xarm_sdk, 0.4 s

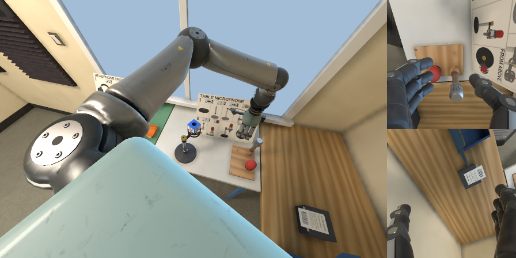R 408 -536 473, 0 0 -100, 0 100 0, 126, tips 0 -75 145, 23 74 147, 0 74 147, -23 74 147. L 579 73 255, -1 0 -100, 97 26 -1, 55, tips 0 37 145, 23 -36 147, 0 -36 146, -23 -36 147. Base. Head 38 55. Camera 112 43 819, 45 36 -82, 62 -78 0
right.set_servo_cartesian([407.6, -535.9, 473.3, 180.0, 0.0, -180.0])
right.set_gripper_position(850)
right.move_thumb(0.0, -75.3, 145.1)
right.move_index(23.0, 73.6, 146.7)
right.move_middle(0.0, 73.6, 146.7)
right.move_ring(-23.0, 73.6, 146.7)
left.set_servo_cartesian([579.2, 72.6, 254.8, -179.5, -0.2, 104.8])
left.set_gripper_position(373)
left.move_thumb(0.0, 37.1, 144.6)
left.move_index(23.0, -36.5, 146.8)
left.move_middle(0.0, -36.0, 146.4)
left.move_ring(-23.0, -36.1, 146.6)
base.move(0.0, 0.0, 0.0)
head.move(38.3, 54.9)

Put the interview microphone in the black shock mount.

right.set_servo_cartesian([407.8, -536.4, 472.7, 180.0, -0.1, -180.0])
left.set_servo_cartesian([626.4, -14.1, 233.7, -180.1, 0.0, 111.8])
left.set_gripper_position(372)
left.move_thumb(0.0, 37.3, 144.5)
left.move_index(23.0, -36.6, 146.7)
left.move_middle(0.0, -36.2, 146.4)
left.move_ring(-23.0, -36.3, 146.5)
head.move(38.1, 54.9)
